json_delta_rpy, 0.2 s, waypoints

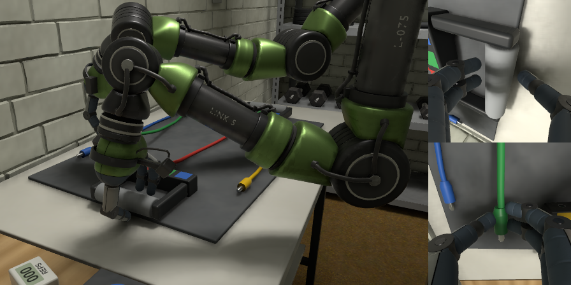R 589 215 77, 5 1 -100, -100 -6 -5, 10, tips 0 -12 143, 12 15 146, -12 14 146. L 417 335 33, 19 -40 -90, -2 91 -41, 43, tips 0 31 145, 12 -30 147, -12 -30 147. Base. Camera 34 751 349, 45 -81 -36, -87 -49 1

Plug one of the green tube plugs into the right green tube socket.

{"right": {"position": {"x": -57.6, "y": -31.8, "z": 3.2}, "rotation": {"roll": -0.6, "pitch": 3.3, "yaw": 0.0}, "grip": 0.00, "thumb": {"thumb_x": 0.0, "thumb_y": 34.0, "thumb_z": -22.0}, "index": {"index_x": 0.0, "index_y": -32.0, "index_z": -18.0}, "middle": {"middle_x": 0.0, "middle_y": -32.0, "middle_z": -17.0}}, "left": {"position": {"x": 0.0, "y": 0.3, "z": -0.1}, "thumb": {"thumb_x": 0.0, "thumb_y": -0.1, "thumb_z": 0.2}, "index": {"index_x": 0.0, "index_y": -0.2, "index_z": 0.1}, "middle": {"middle_x": 0.0, "middle_y": 0.0, "middle_z": -0.1}}, "base": {"forward": 0.1, "left": 0.1, "turn_left": 0.0}}
